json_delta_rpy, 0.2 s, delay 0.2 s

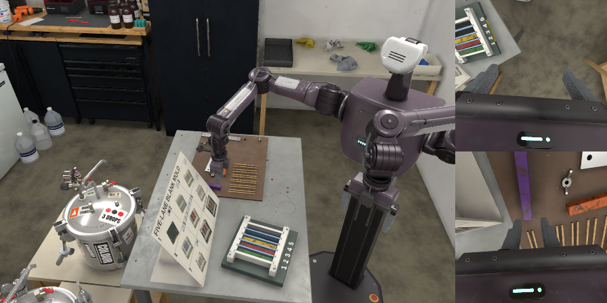R 390 -526 69, 0 0 -100, -91 -41 0, 32. L 511 122 404, 0 0 -100, 0 100 0, 110. Base. Camera 1259 276 1162, -59 -51 -62, -65 76 -1

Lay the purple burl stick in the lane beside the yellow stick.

{"right": {"position": {"x": 7.3, "y": -15.3, "z": 0.3}}, "left": {"position": {"x": 0.4, "y": -0.1, "z": -0.1}}}
